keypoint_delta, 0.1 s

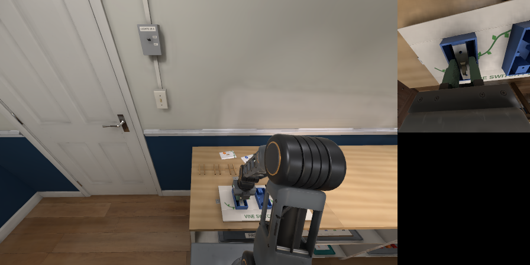R 215 670 349, 0 100 1, 100 0 0, 23. Base. Camera 730, 0 60 80, 100 0 0

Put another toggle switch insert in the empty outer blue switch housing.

R500500500496501500505501500 B500500500
